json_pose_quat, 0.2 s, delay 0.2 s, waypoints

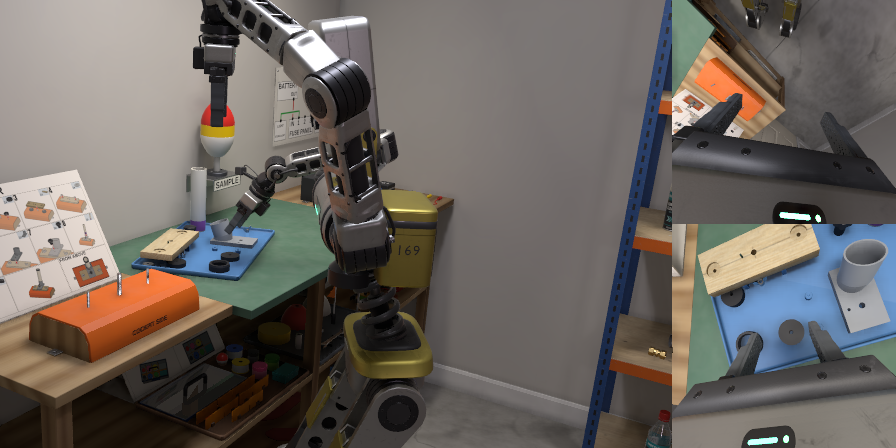R 292 -542 107, 52 -17 -84, -34 -94 -2, 66. L 308 147 514, 0 0 -100, 0 100 0, 110. Base. Camera 241 1430 696, -11 -95 -28, -99 10 7
{"right": {"position": [0.292, -0.542, 0.107], "rotation": [0.041, 0.944, -0.167, 0.282], "gripper": 0.066}, "left": {"position": [0.308, 0.147, 0.514], "rotation": [0.000, 0.000, -1.000, 0.001], "gripper": 0.110}, "base": [0.000, 0.000, 0.000]}

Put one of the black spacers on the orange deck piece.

{"right": {"position": [0.295, -0.547, 0.082], "rotation": [0.058, 0.938, -0.200, 0.277]}, "left": {"position": [0.308, 0.146, 0.514]}, "base": [-0.001, 0.000, 0.000]}
